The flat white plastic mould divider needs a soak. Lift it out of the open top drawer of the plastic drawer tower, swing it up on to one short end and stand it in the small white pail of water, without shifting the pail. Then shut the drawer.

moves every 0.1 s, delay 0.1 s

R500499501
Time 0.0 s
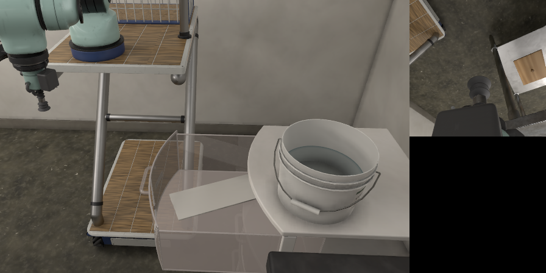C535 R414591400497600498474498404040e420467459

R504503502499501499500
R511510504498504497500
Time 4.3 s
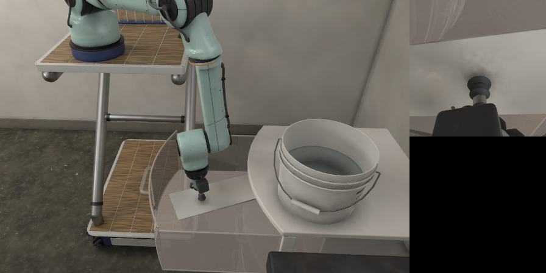C535 R497689426514599493409510459000e488548442

R499504501
hold
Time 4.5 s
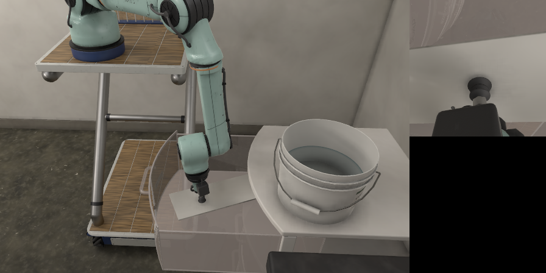C535 R498691427513599493409510459000e489550442

R500502501
hold
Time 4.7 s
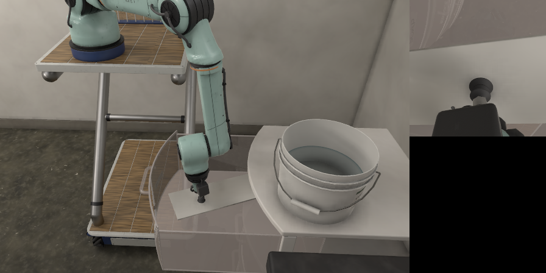C535 R497691427513599493409509459000e489550443

R500501500500499500500
R501497494500497500500
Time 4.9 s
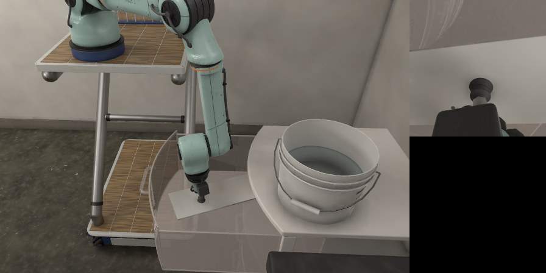C535 R497691427513599493409509459000e489550443

R503492487499494499500
R504483477498489499500
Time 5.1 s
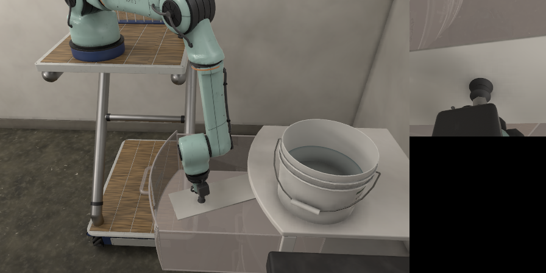C535 R498691426513599494410509458000e489550443

R505476470497485499500
R505473470496483500500
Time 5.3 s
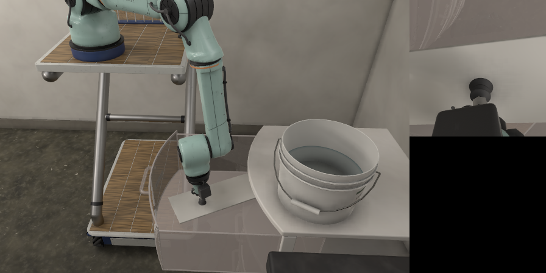C535 R499688421514599493414509450000e488548442

R504473473495482500500
R503474477495482500500
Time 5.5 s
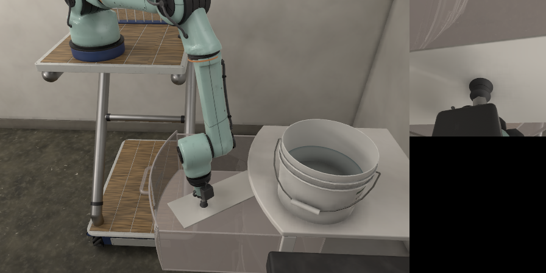C535 R500682414514599493421507439000e487543441

R501474481495483500500
R502472484494483500500
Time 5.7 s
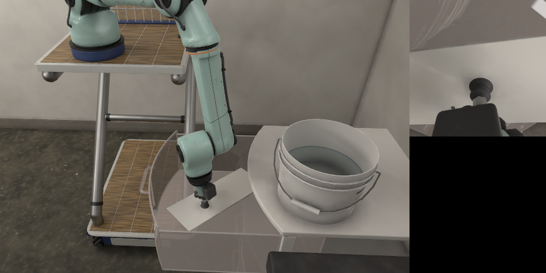C535 R500677409515598491430504429000e485539440

R502470486494482500500
R501467489494483499500
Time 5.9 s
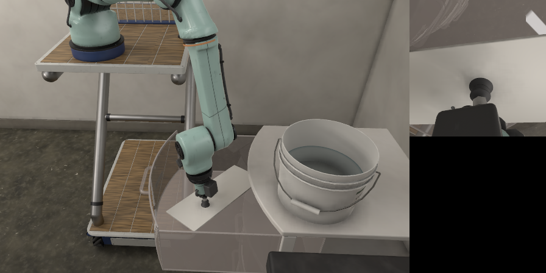C535 R501671405516598489440501420000e484534440

R500465492493483499500
R501461495492483499500
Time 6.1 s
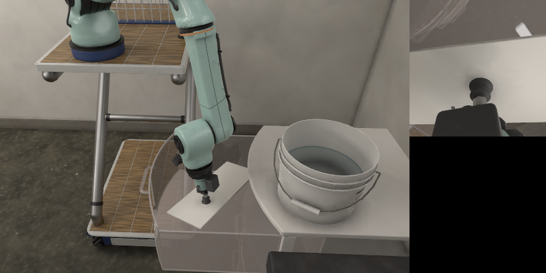C535 R501664402518597487452497412000e481528440

R501458498493483499500
R500456500493484499500
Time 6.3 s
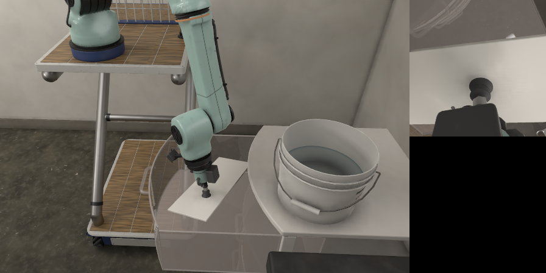C535 R501656401521596483464491407000e479521441

R499456502494486498500
R500463504495490498500
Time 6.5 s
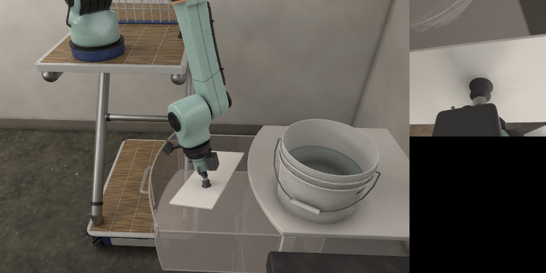C535 R501646401524595481476486404000e476512443

R499473503497493498500
R500485502498496499500
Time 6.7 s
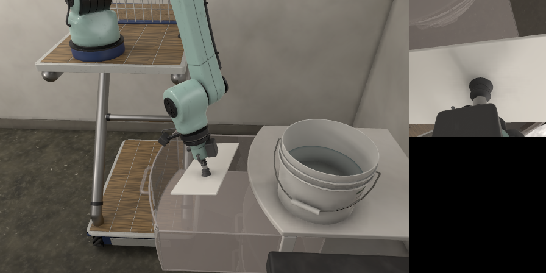C535 R501638401527594479484483403000e473505445

hold
hold
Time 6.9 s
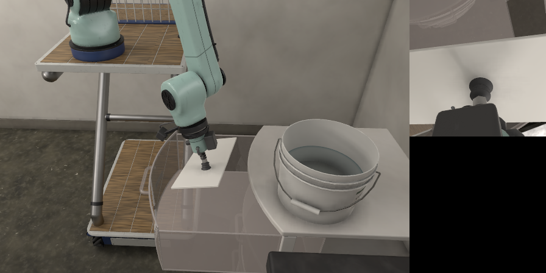C535 R501634401528593478487481403000e471502446

hold
hold
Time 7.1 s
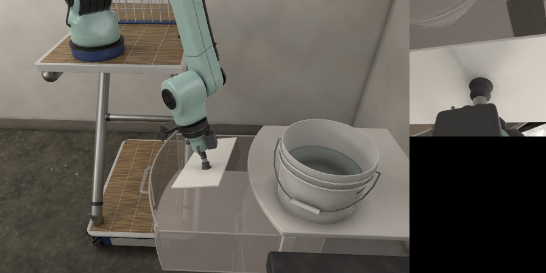C535 R501634402528593478487481403000e471502446

R500499501501500500500
R502494500500499499500
R506486498497496499500
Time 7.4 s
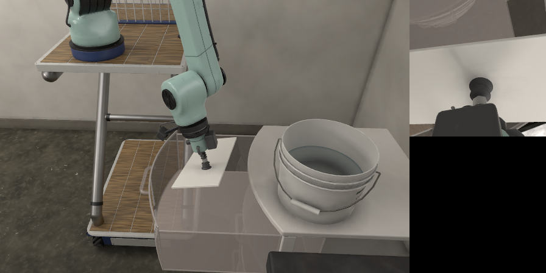C535 R501634402528593478487481403000e471502446

R510476495494493498500
R514467493491491497500
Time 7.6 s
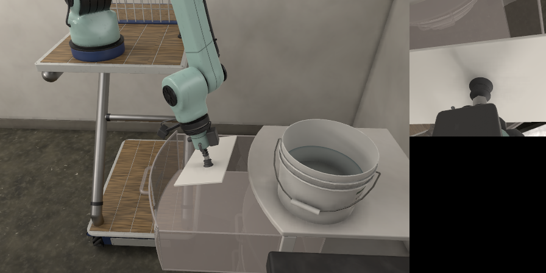C535 R503630401530592476491478403000e471500447

R517459493489489496500
R520453492488488495500
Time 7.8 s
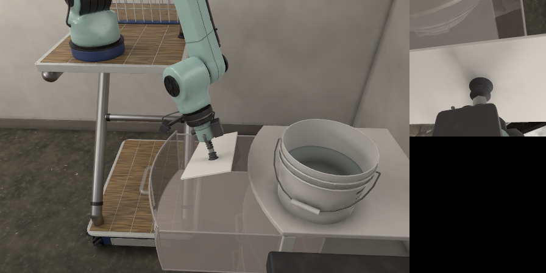C535 R506623399534590472497471404000e470496450

R520450492488488495500e485475514
R521450493488488495500e484476514
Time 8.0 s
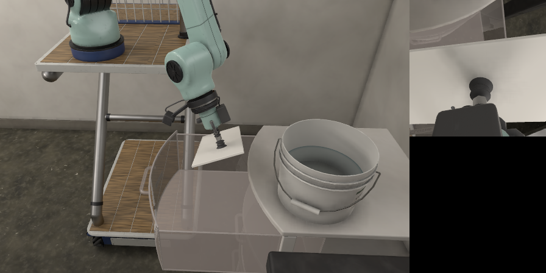C535 R511612397540585467505462408000e467490454

R522450493488489495500e486479514
R523451493488490495500e487481514
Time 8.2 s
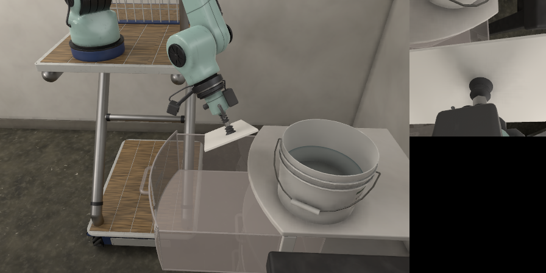C535 R515601395547580463512453412000e464485458

R524451493488490495500e487483513
R524451494488490494500e488485512
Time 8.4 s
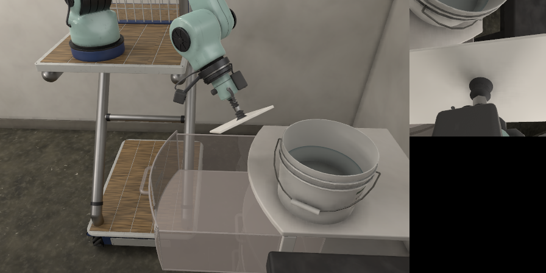C535 R521590394552575460516445418000e461481461

R525451494488491494500e490487511
R527452495487491495500e492489510
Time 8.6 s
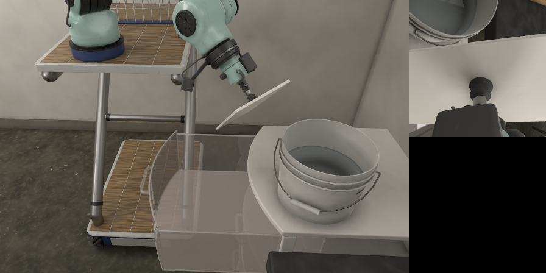C535 R526580392559569457519436425000e459477464

R529453495487491495500
R530455494486491494500
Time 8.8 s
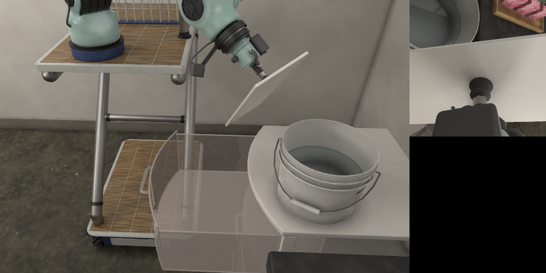C535 R532569391564562454522428434000e457475466

R532456494485491494500
R534459495485491494500
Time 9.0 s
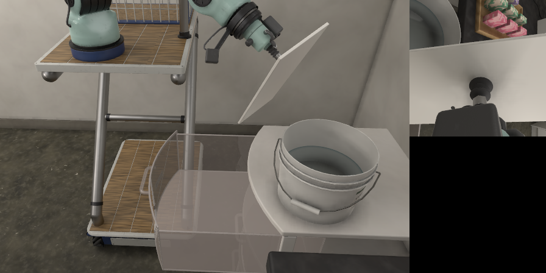C535 R539559389570554453523421443000e456474468

R536464495485492494500
R538471495484493494500
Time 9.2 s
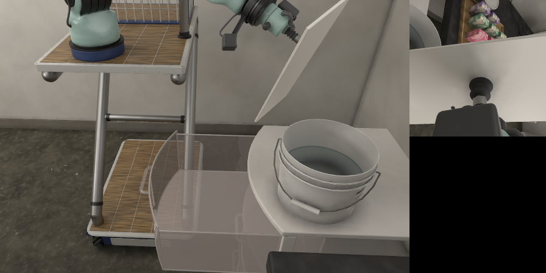C535 R546550388575545452522414455000e457474469

R540479495484493494500
R542488495483493495500
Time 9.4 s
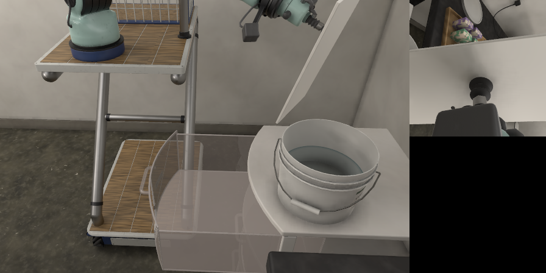C535 R555545387580535451521408467000e461475469

R541498495483494495500
R538507496485496496500
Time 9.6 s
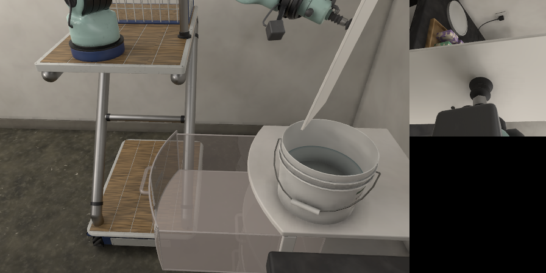C535 R564543385583526451519404480000e467480469

R531512497488497497500
R524513499491498498500
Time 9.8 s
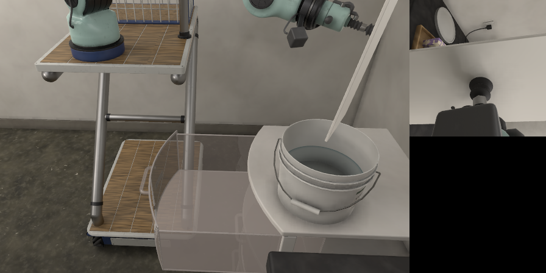C535 R572545384585518451516402491000e474486468

R514510499494498499500
R506504501
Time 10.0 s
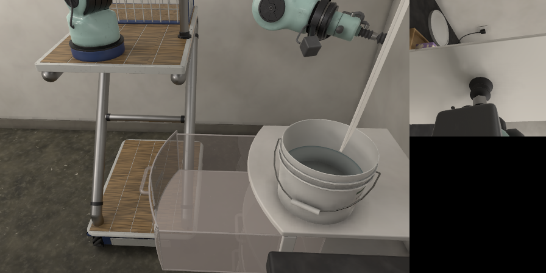C535 R577548384586514451515401498000e479491467

hold
R500498501500500500500
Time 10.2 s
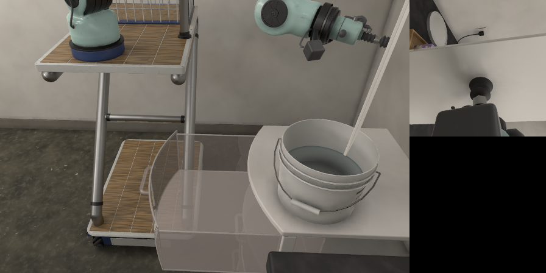C535 R577549384587513452515401499000e480493466

hold
R500499501
hold
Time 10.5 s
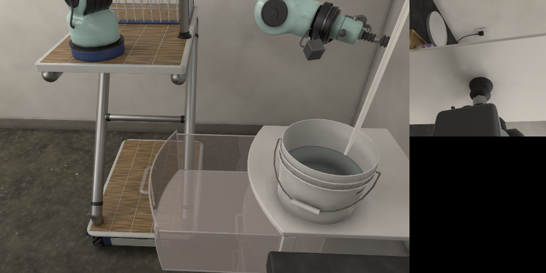C535 R577549384587513452515401499000e480493466

R501499501
hold
R501499501
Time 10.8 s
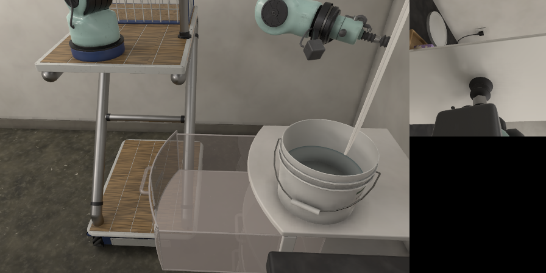C535 R577549384587513452515401499000e480493467

hold
hold
R500509502499500500500
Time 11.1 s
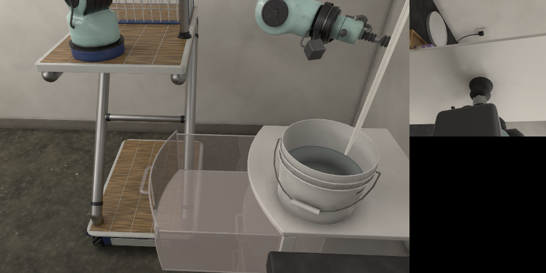C535 R578549384587513452515401499000e480493467

R500519502
R501530501499499500500
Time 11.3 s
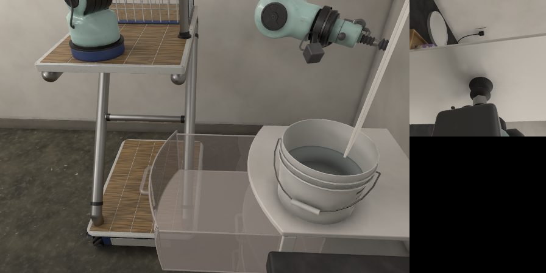C535 R578552384587513452515401500000e481494466

R502538499
R503543499
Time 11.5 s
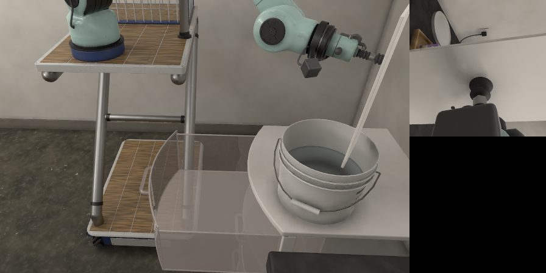C535 R578559384587513452515401500000e483497465

R504544499
R504543499
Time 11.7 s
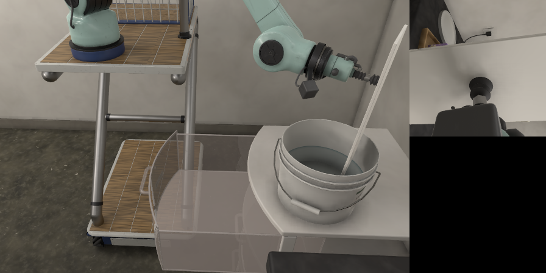C535 R579569384587513452514401500000e486503463

R503540498
R503534499
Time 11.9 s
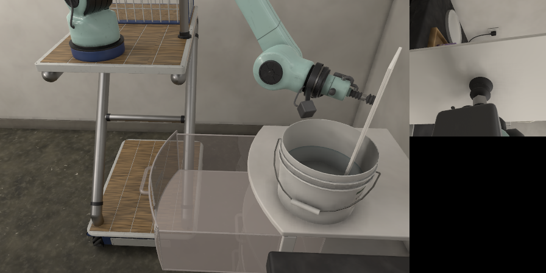C535 R579579383587513452515401500000e489509461

R503527499
R503521499
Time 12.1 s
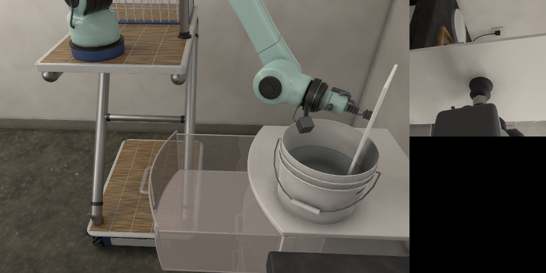C535 R580586383587513452515401500000e491515459

R502517499
R502512500
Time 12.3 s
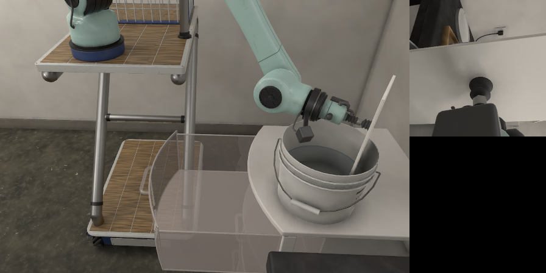C535 R581590382587513452515401500000e493519458

R501508500
hold
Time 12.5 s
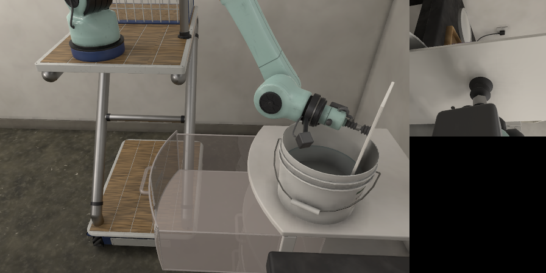C535 R581593382587513452515401500000e493522458

R500500501
hold
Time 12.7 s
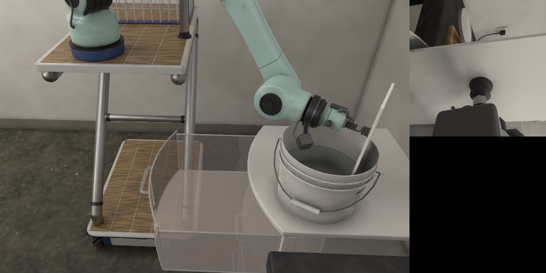C535 R581593382587513452514401500000e493523458

hold
R500500501500500500530
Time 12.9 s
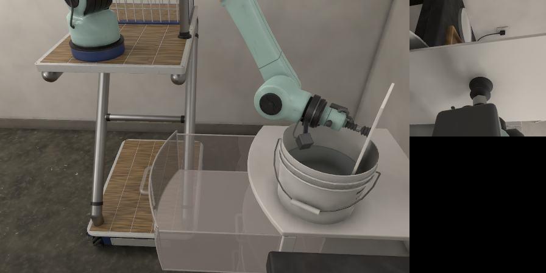C535 R581593382587513452515401500000e494523458

hold
hold
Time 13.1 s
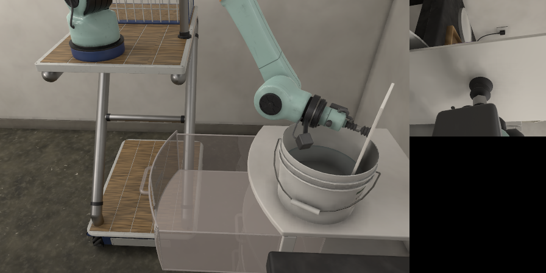C535 R581593382587512452514401500000e494523458

hold
hold
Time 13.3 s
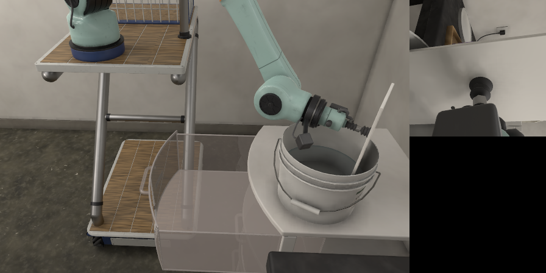C535 R581593382587512452514401500000e494523458

hold
hold
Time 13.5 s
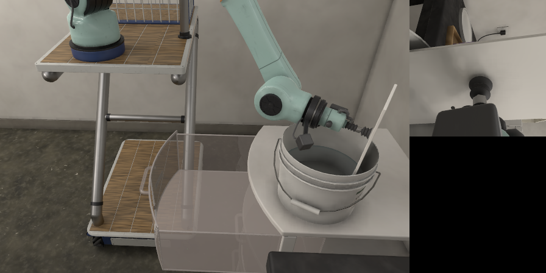C535 R581594382587513452515401500040e494523458

hold
hold
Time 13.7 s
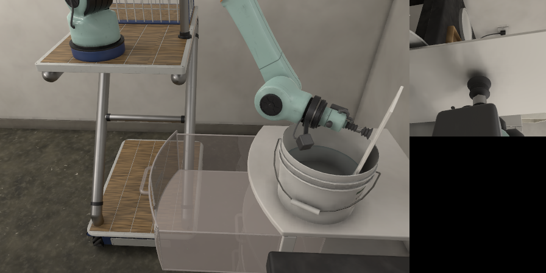C535 R581594382587513452515401500040e494523458

hold
R495496503
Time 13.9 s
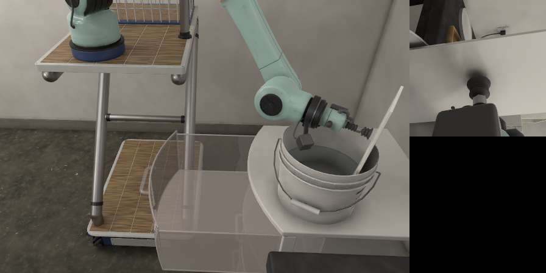C535 R581594382587513452515401500040e494523458

R488493506501501502500e494485500
R476491511503501505500
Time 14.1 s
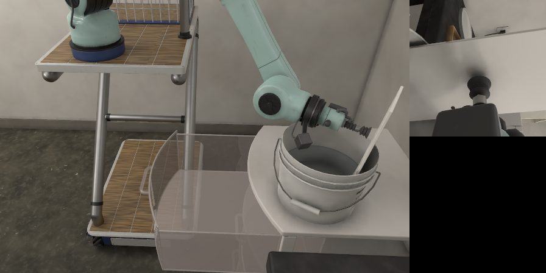C535 R580593382587513452515401500040e493522458

R463490516506502508500
R453493518508503510500
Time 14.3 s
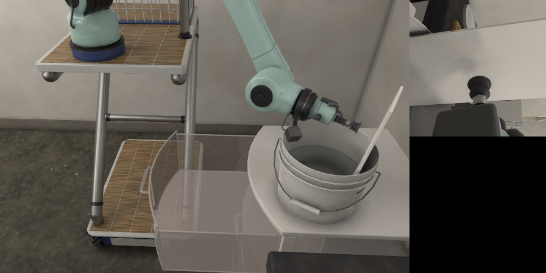C535 R574592385585519452520402497040e491516458

R450498518509503511500
R449504516509502512500
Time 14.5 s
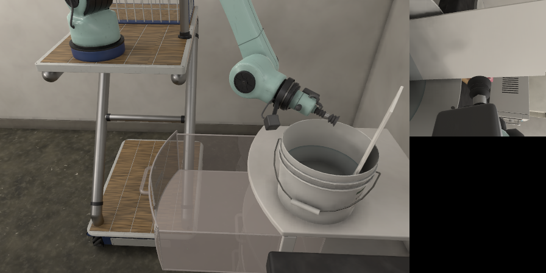C535 R563591389582529451527404490040e487506461

R448508515508502512500
R448512514508503511500
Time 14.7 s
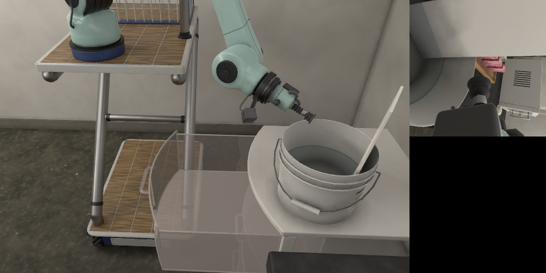C535 R552592392579539452535408483040e482499462

R450514514509503510500
R450515513508502509500
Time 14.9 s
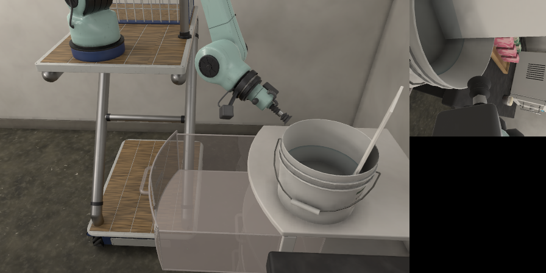C535 R541595395574548453542412477040e478494463

R450516512508502509500
R451517512508502509500
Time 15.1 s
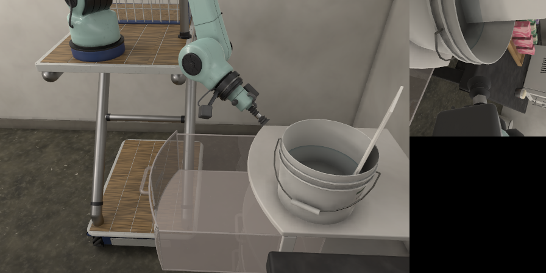C535 R530599398570556455547417471040e475490462

R452518513507502508500
R452519513507502508500
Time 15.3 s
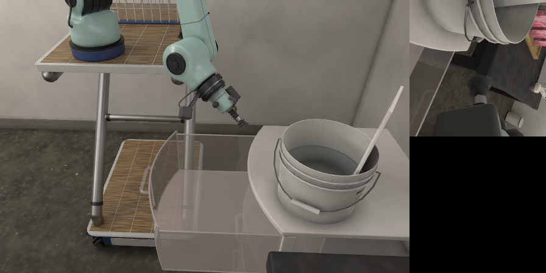C535 R519603400565563457552422465040e471488461

R453520513507502507500
R453521514507501507500
